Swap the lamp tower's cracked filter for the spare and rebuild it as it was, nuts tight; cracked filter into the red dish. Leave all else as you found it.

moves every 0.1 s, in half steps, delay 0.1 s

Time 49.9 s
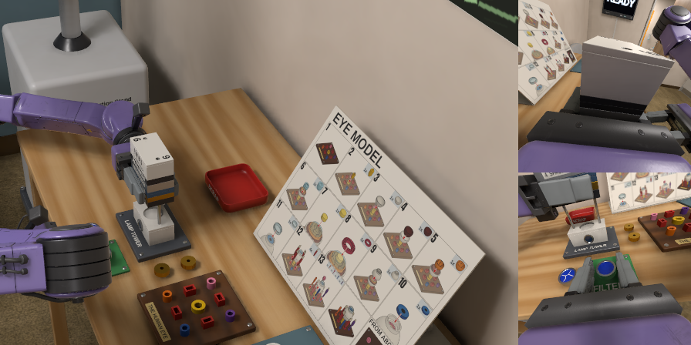C537 R447743509586531541543500410035e451682438 L471719520543507410410500457054e366722592

hold
R499488501
R500470503500500500493
R506450519500500500504e498474494
R516434542e496464501
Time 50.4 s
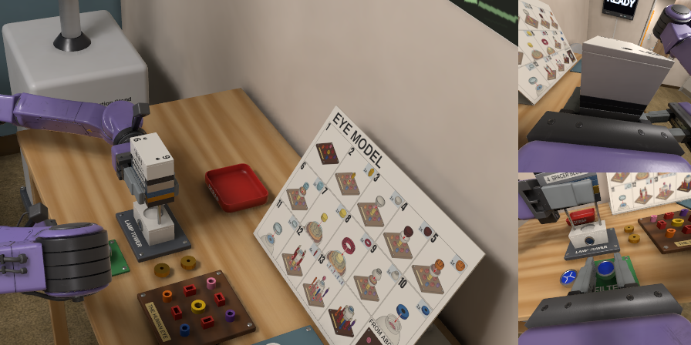C537 R447740510586531540543500410035e451680437 L471719520543507410410500457054e366722592

R532436563
R542448572501500499500
R553468565
R559482555e495480510
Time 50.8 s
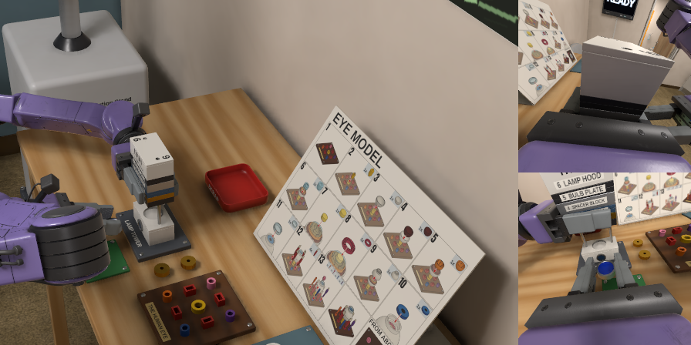C537 R453731520586531540542500409035e450674439 L471719520543507410410500457054e366722592

R561494542e499490501
R558498532
R543500521
R525502510
